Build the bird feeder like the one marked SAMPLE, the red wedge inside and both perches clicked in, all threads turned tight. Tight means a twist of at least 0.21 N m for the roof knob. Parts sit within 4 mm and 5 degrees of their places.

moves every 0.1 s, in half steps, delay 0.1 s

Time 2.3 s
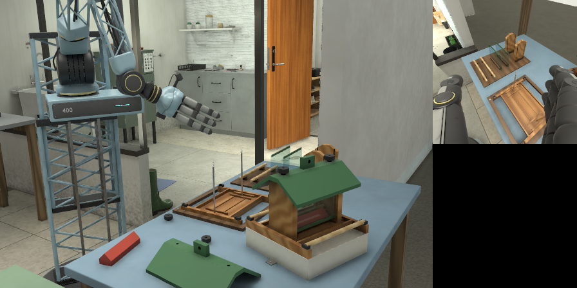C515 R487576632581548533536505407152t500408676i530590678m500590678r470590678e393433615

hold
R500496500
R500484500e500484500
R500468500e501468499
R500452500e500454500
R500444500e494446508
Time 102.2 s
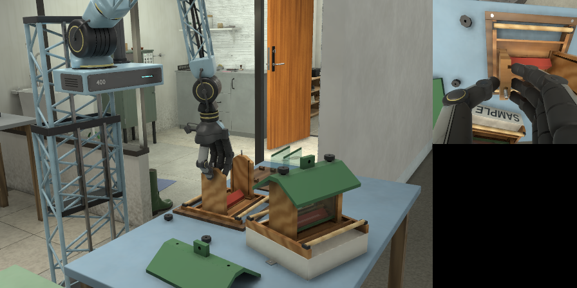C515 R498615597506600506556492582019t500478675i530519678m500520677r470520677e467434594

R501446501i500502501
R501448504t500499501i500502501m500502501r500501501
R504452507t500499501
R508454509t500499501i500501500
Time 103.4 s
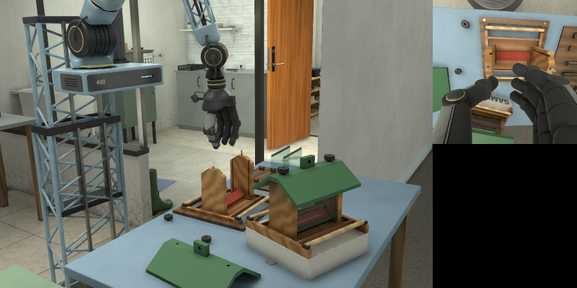C515 R505591606505600504556494583024t500475676i530522678m500522678r470522678e456415607

R532492541494500503500
R535494544494500503500
R536500548494500503500
R535504550493500501500
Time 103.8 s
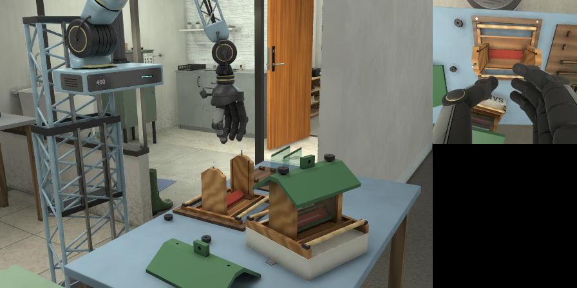C515 R512589615503600500556498583024t500475676i530522678m500522678r470522678e461414617

R535506550493506496500
R536506548492512491500
R531508545492514486500
R527508538493514482500
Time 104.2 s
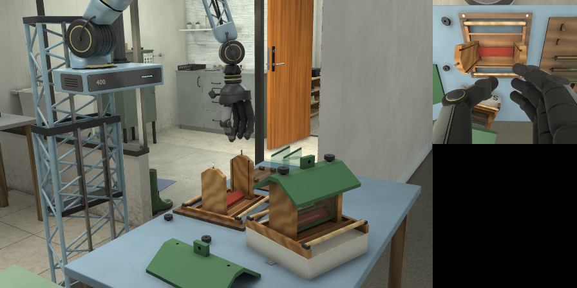C515 R519591624506600495560500580024t500475676i530522678m500522678r470522678e468415630

R520506531494512480500
R517506528496512479500
R518506530494512477500
R524508538497516472500
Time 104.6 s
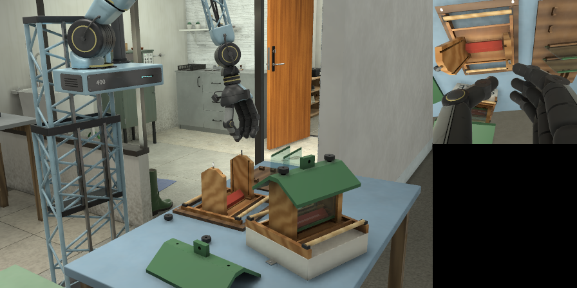C515 R524592632521597490568493573024t500475676i530522678m500522678r470522678e473415651

R529510547500520460500e523520601
R531512551503524455500
R542516560510534451500
R556518577522542451500
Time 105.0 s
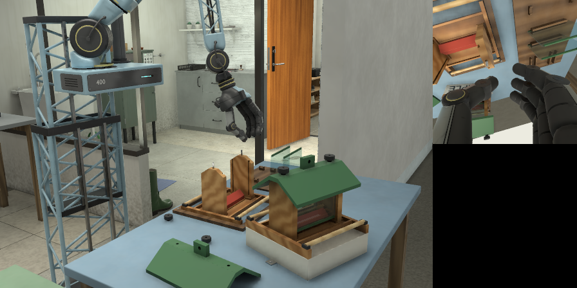C515 R530594641542590488573474563024t500475676i530522678m500522678r470522678e477418665

R564522588531550461500e535546547
R567520591538556476500
R570520594547556488500
R569518592548556495500
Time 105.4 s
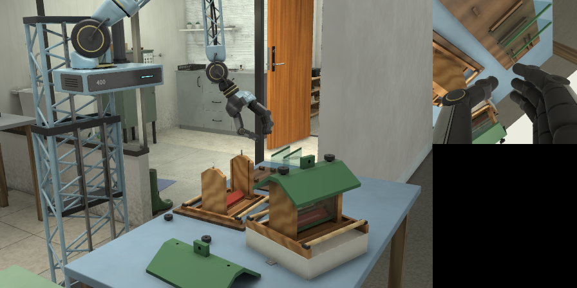C515 R543598658557581489581447525024t500475676i530522678m500522678r470522678e483427675

R565520580545554509500
R560520575539548523500
R555516567529542533500
R546516555522534537500
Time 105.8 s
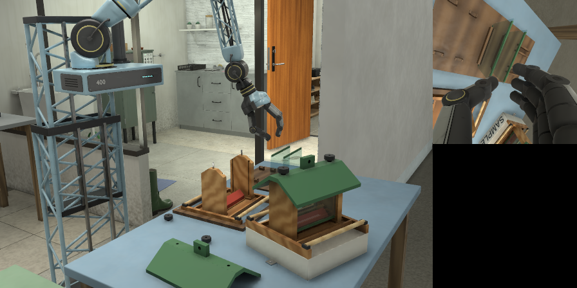C515 R556602675546588494586453479024t500475676i530522678m500522678r470522678e486430675

R541516553515530535500
R538520544510526533500r500501500e508556605
R534522540505524528500e512564592
R528524531503520523500e515564569
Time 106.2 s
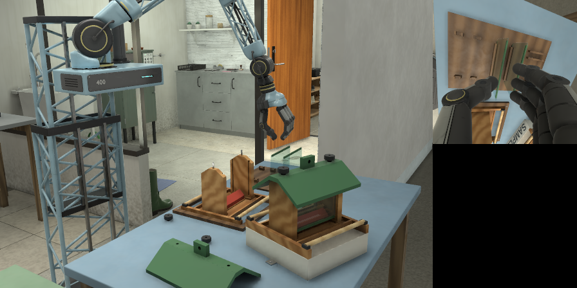C515 R563606684522597496588478458024t500475676i530522678m500522678r470522678e487438694

R522526526500516517500e512558552
R514526520500512511500e511550537
R510526513499510507500e510538524
R506524506500508503500e510530516
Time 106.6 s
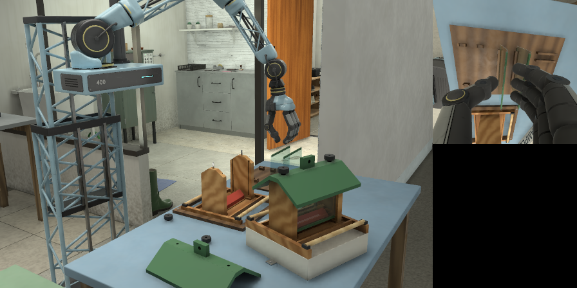C515 R567612689510599495585488448024t500475676i530522678m500522678r470523678e489450706

R503518503500506500500e507520507
R500508500
hold
R499498499500500500500
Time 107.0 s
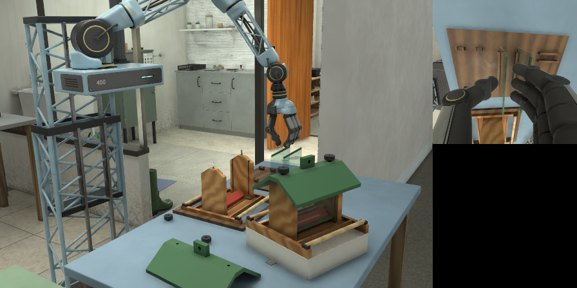C515 R567615690509599494583489445024t500475676i530522678m500522678r470523678e491454708

R500500500
hold
R499504499t500502500i500498500m500497500r500498500
R500520494i500499500m500499500r500499500
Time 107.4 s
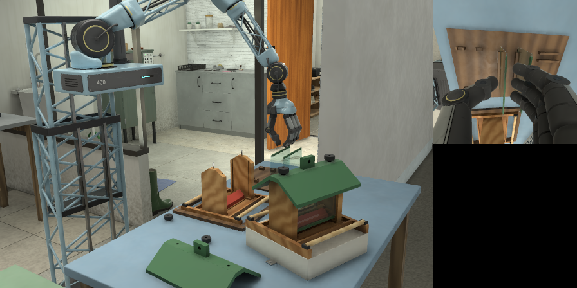C515 R567615690509599494583489445023t500476676i530522678m500522678r470523678e491454708

R500540492t500507498i500496499m500496499r500497499
R500548492t500502500i500498500m500499500r500499500
R500540497t500503500m500498500r500499500
R499522499t500507498i500496499m500496499r500496499
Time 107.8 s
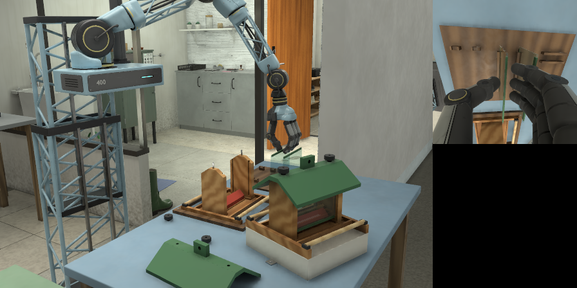C515 R568622689509599494583489445017t500479675i530519678m500519678r470521678e493459707

Rt500499500i500500501m500501500r500498500
Ri500501500m500501500
hold
Rt500498501i500499500r500501501
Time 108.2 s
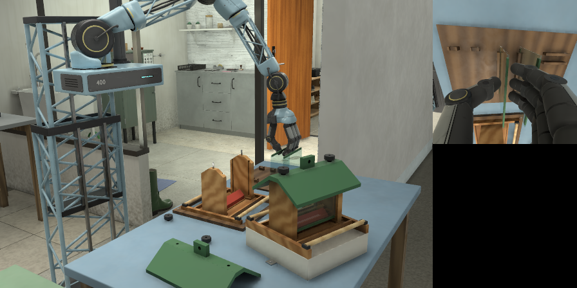C515 R567624689509599494583489445016t500480675i530519678m500519678r470519678e494461706

Rt500503500i500495500m500497500r500497500
Rt500504500m500496500r500496500
Rt500504500i500495500m500495500r500495500
Rt500504500i500495500m500495500r500496500
Rt500504500i500495500m500495500r500495500
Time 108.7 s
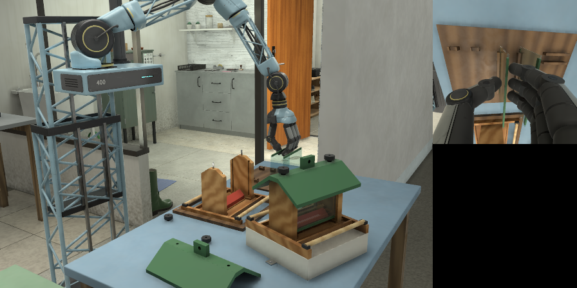C515 R567624689509599494583489445009t500483675i530514678m500515678r470515678e494461706

Rt500504500i500495500m500495500r500495500
Rt500504500i500495500m500495500r500495500
Rt500504500m500495500r500495500
Rt500506498i500496499m500497499r500497499
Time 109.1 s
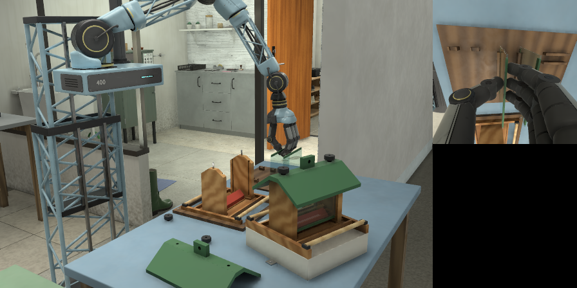C515 R567624689509599494583489445001t500486676i530510679m500510678r470511678e494460706

Rt500517491i500491495m500492496r500492496
Rt500528484i500485492m500486493r500486493
Rt500529482i500484491m500485492r500485492
R500484500t500529483i500483492m500484493r500485493
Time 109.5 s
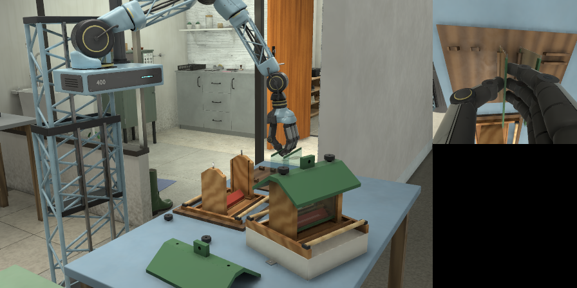C515 R567624689509599494583489445000t500488675i530508678m500508677r470508677e494461706

R500462500
R500444500r500485493
R500442500
R497458500
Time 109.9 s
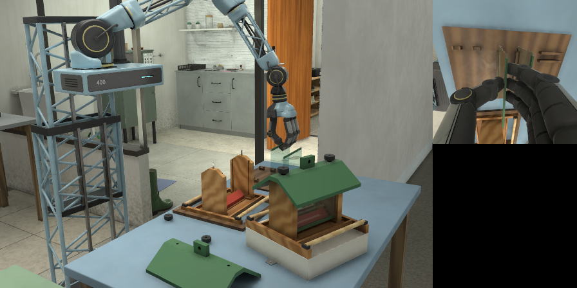C515 R568617689510599494583489445000t500488675i530508677m500508677r470508677e492456706

R499480501501498501500
hold
hold
hold
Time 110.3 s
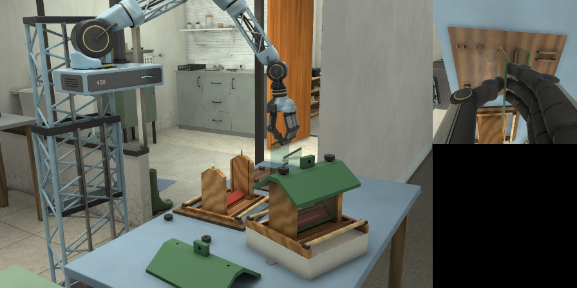C515 R568613689509599495583489446000t500488675i530508677m500508677r470508677e491452706

R499472499
R497444497
R494408494e462438507
R486394489500502500500
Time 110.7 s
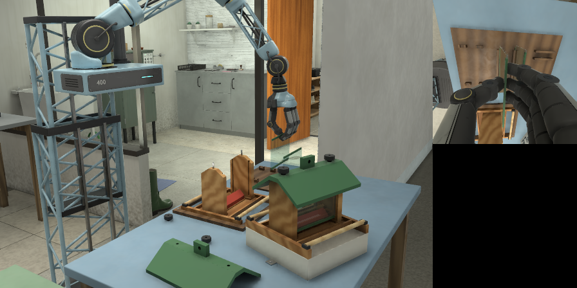C515 R567603688509599495583489446000t500488675i530508677m500508677r470508677e487445706

R479384479
R471388467500500500500
R458396454501500499500
R444410443
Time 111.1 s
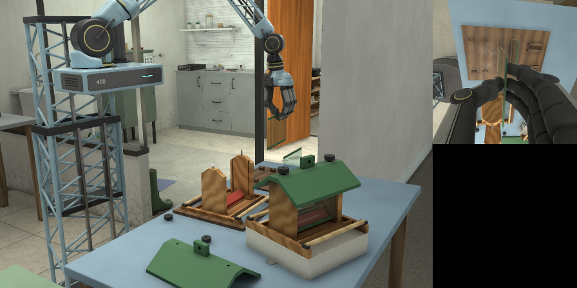C515 R563583684511599495583488445000t500488675i530508677m500508677r470508677e478432704

R431432430499502499500
R423452422499500499500e449436454
R417474416500500500500e459446447
R414488413500500500500e466454440
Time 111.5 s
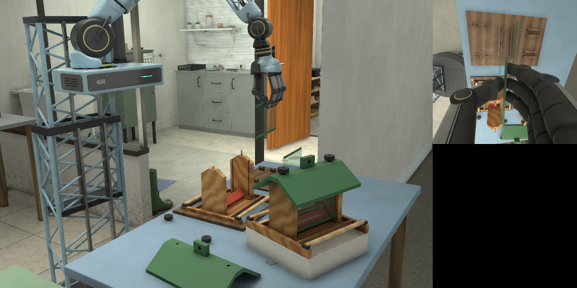C515 R549570670513599495583487445000t500488675i530508677m500508677r470508677e467416695

R414496410500500500500e472458438
R413498412501500499500e474462433
R414498413e474464431
R414502413500502500500
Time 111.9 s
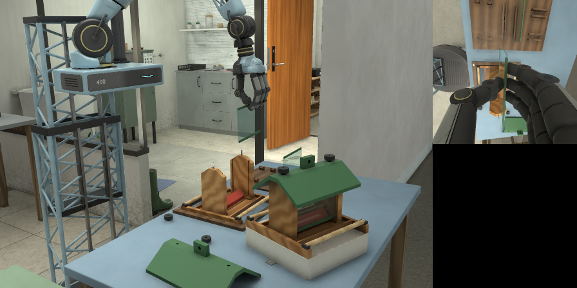C515 R530569650514599496582486445000t500488675i530508677m500508677r470508677e459405678

R417506413500502500500
R420510416e481480426
R424522420500500500500e492492435
R428534427500500500500e506502438
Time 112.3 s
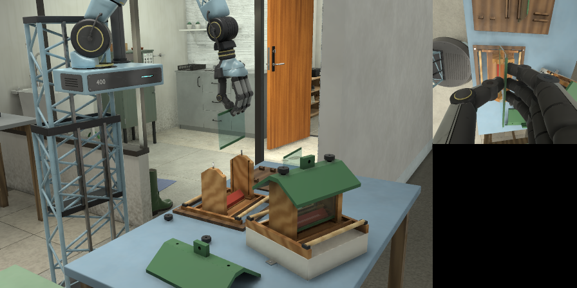C515 R514571633515599496582485444000t500488675i530508677m500508677r470508677e455401663

R447546449500500500500e522512439
R472548472e527518442
R490534490e521518462
R499514499e510508485
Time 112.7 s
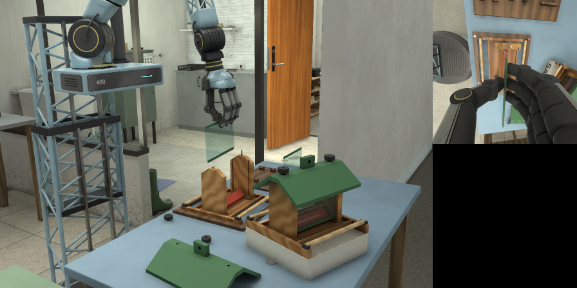C515 R507580626515599496582485444000t500488675i530508677m500508677r470508677e459403653

R499500501e503500500
Re500500503
hold
R499502499
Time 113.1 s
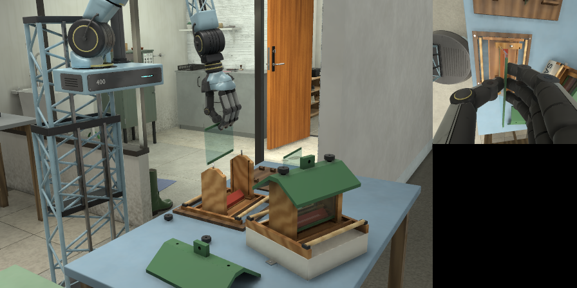C515 R507581625515599496582485444000t500488675i530508677m500508677r470508677e460404651

R497504497
R497508494500502500500
R500510494
R500512497
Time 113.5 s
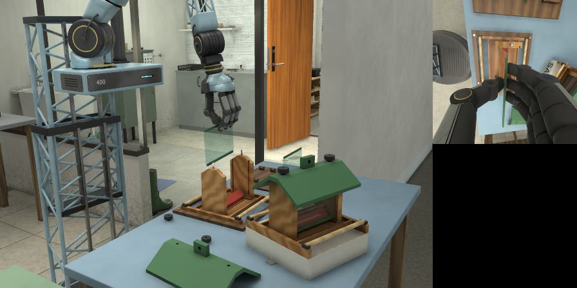C515 R507582625515599496581485444000t500488675i530508677m500508677r470508677e460405650

R500512500
R499512499
R500512500
R499512501
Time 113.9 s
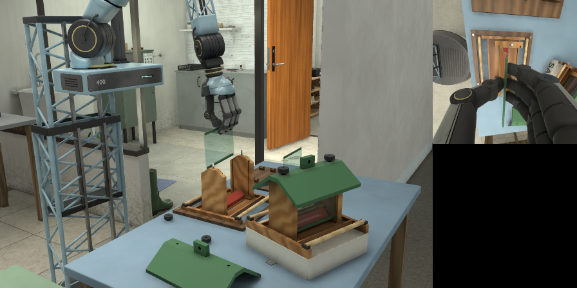C515 R507585625515599496581485444000t500488675i530508677m500508677r470508677e462406646

R499508499
R496504496
R497504497
R500506500496500501500t500528484i500484493m500484492
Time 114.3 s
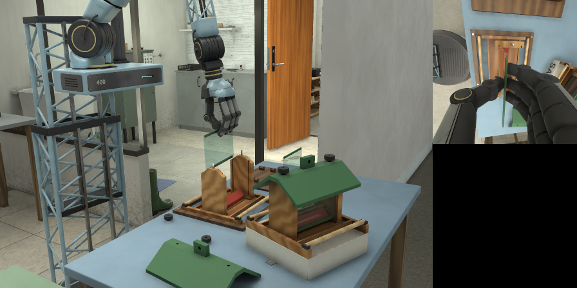C515 R506586624515599496581485444000t500488675i530508677m500508677r470508677e463407644

R504508504494500503500
R506508509493500504500
R504508507493500504500
R503508506493500504500
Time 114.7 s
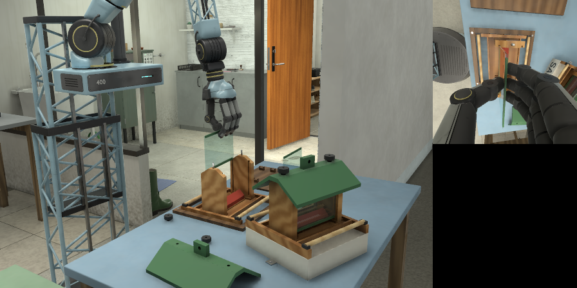C515 R507588625513599493582485444000t500488675i530508678m500508677r470508677e466409649

R503508506
R501510504
R500510500
hold
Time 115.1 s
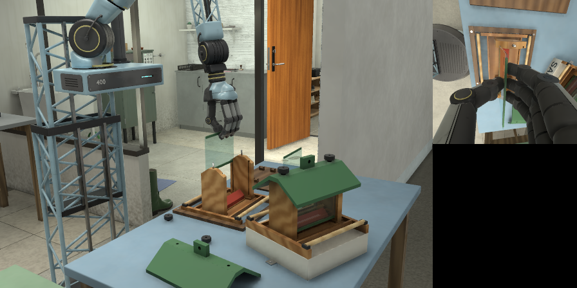C515 R507590626512599490582485444000t500488675i530508678m500508677r470508677e469411655

hold
hold
hold
R499522501
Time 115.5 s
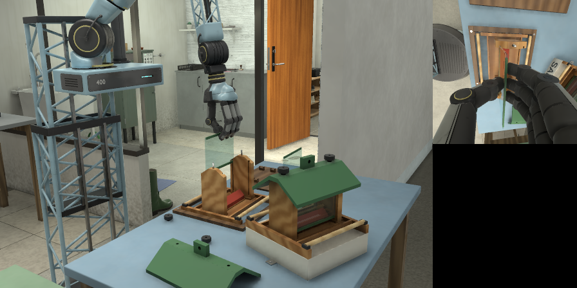C515 R507590626512599490582485444000t500488675i530508678m500508677r470508677e469411655

R500546503
R500570500
R501578499
R497582500e546566401
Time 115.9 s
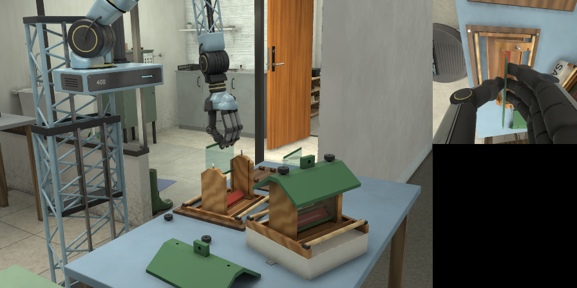C515 R508600626512599490582485444000t500488675i530508678m500508677r470508677e475417647

R499578501e540568404
R500566500
R500552500
R500528500
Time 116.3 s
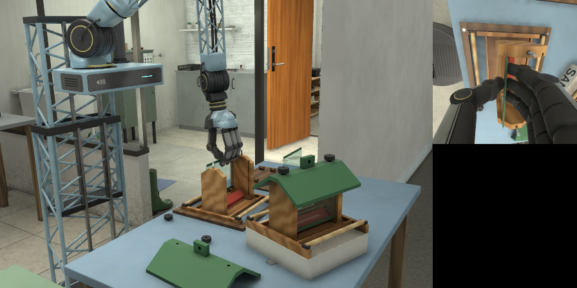C515 R508616627512599490582485444000t500488675i530508678m500508677r470508677e485432629

hold
hold
R497500500
hold
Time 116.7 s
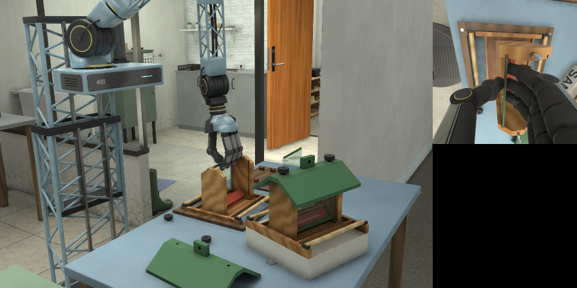C515 R508617627512599491581485444000t500488675i530508678m500508677r470508677e485434627

hold
hold
hold
R500504500
R500508500
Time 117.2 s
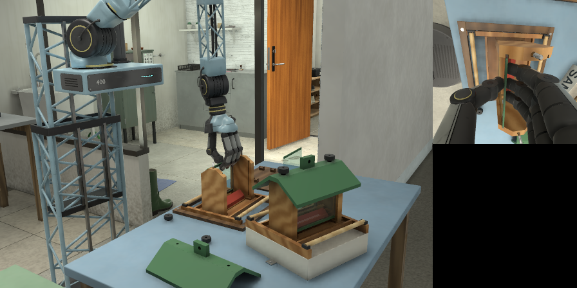C515 R507618627512599491581485444000t500488675i530508678m500508677r470508677e485434626

R500510500
R500508500
R500508500
R500506500
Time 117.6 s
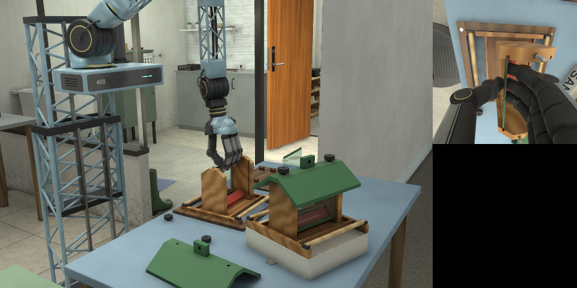C515 R508619627512599491582485444000t500488675i530508678m500508677r470508677e486436625

R500500500
hold
hold
hold
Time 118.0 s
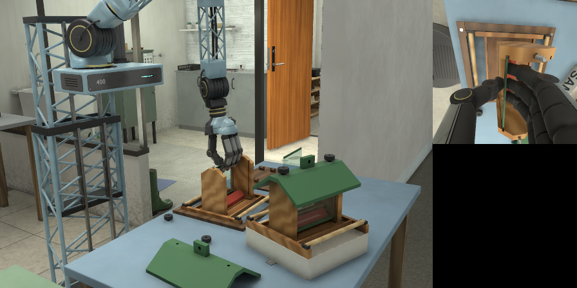C515 R508619627512599491581485444000t500488675i530508678m500508677r470508677e486436625

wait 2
R500498500t500523488i500487494m500487494r500488495
Rt500509496i500495498m500495498r500495498
Rt500499500i500501500m500501500r500501500
R499494499
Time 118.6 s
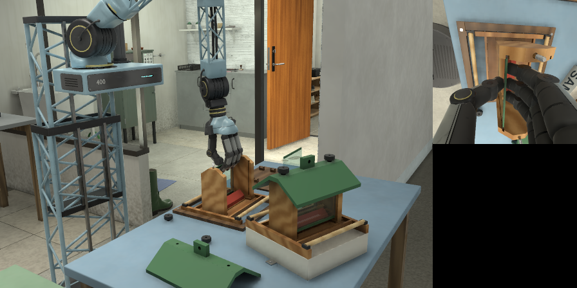C515 R508619627512599491581485444000t500487675i530509678m500509678r470509678e486436625

R500474500i500501500
R500452500t500500499m500500499r500500499
R501432504t500498500i500502500m500502500r500502500
R504424504t500493500i500508500m500509500r500508500
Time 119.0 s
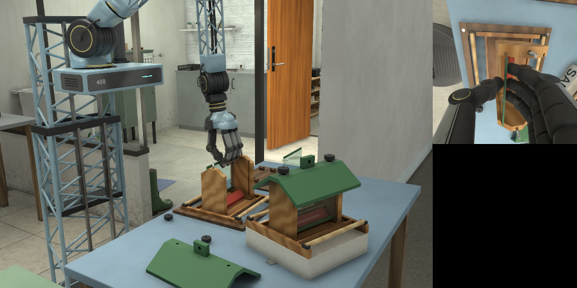C515 R508611627512599491582485444002t500485675i530510678m500510677r470511677e482428631

R510420507t500491500i500510500m500509500r500508500
R520424514500500500500t500493500i500507500m500507500
R527430521501500499500t500498500
R530440524501500496500t500500501i500501500
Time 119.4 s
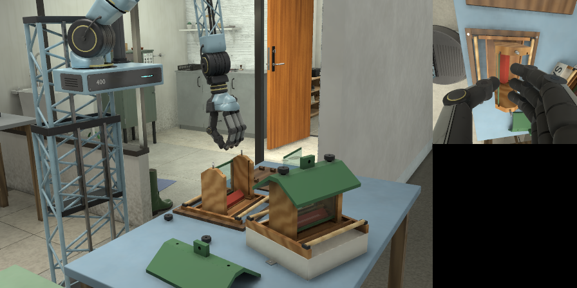C515 R510598629513599491582485444018t500478675i530518678m500519678r470518677e476418646

R528460523500500492500r500501501
R525480520501500487500
R527492519502500484500
R528490517502500482500e481494412
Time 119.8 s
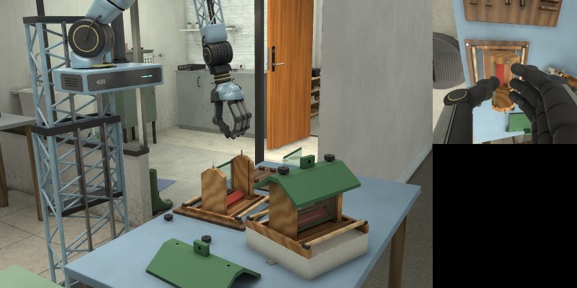C515 R516590633519598492580480444018t500478676i530519678m500519678r470519678e470412653

R527490521502500482500e482498422
R527490524502500482500e486504426
R528500523503502480500e495516418
R534506523504502476500e505528411
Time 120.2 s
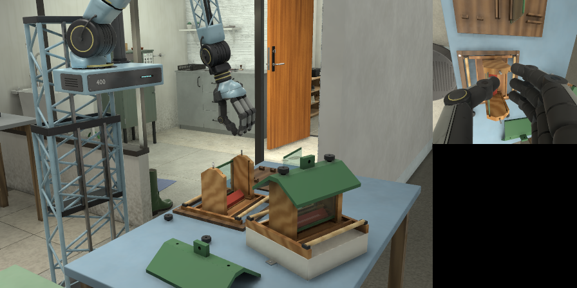C515 R522588638531595492577470444018t500478676i530519678m500519678r470519678e467411638

R535512527504502473500e513538414
R537512529506500472500e520542429
R539514531506500472500e530546451
R556524543507500473500e547558473
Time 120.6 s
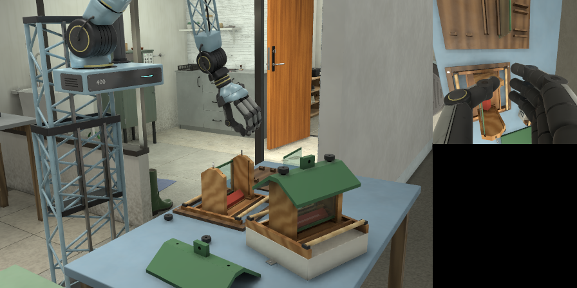C515 R530590643547588495570459442018t500478676i530519678m500519678r470519678e469417624

R573536557507500476500e562572486
R586544567507498484500e566574502
R589544567506498494500e562564520
R590544566506496506500e555548553
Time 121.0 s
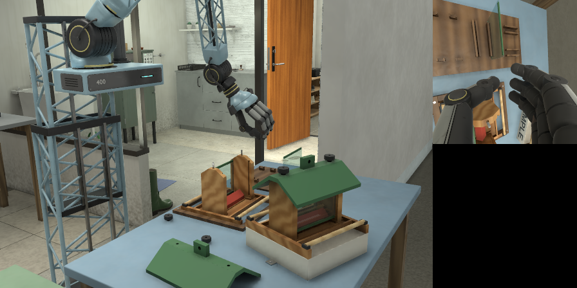C515 R545596655558581499564453439018t500478676i530519678m500519678r470519678e480430622

R586542564503496514500e548532580
R563530547500496517500
R535516530498498516500
R517508514497498514500
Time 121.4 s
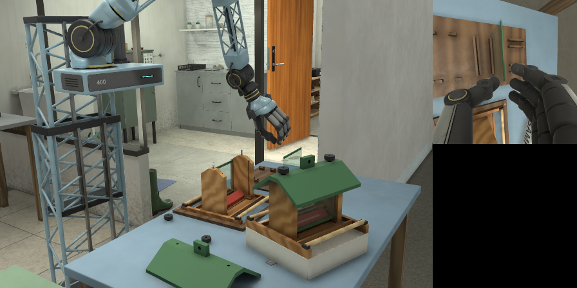C515 R559604666550586501570460440018t500478676i530519678m500519678r470519678e490437635

R514508511497498514500
R520508514497500514500
R518510513497500514500
R517506514499498513500
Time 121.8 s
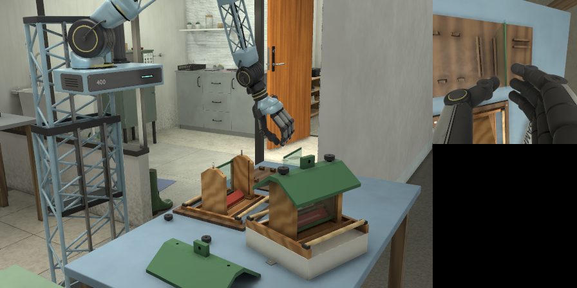C515 R562606669542591500574466442018t500478676i530519678m500519678r470519678e491436650

R517508514499498513500
R520508514497500514500
R521508516497500514500
R525506520496500516500
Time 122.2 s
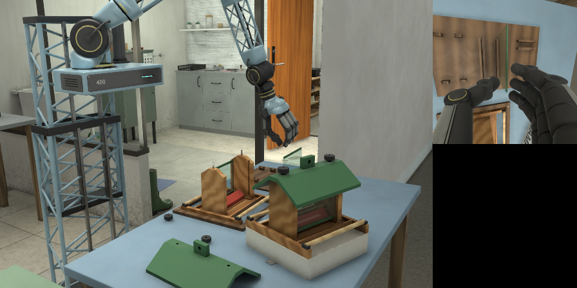C515 R566609671532595500578473443018t500478676i530519678m500519678r470519678e492438670

R528508517496500516500
R530510521494498517500e502552602
R530512521494498517500e505552574
R528512520494500517500e508552557
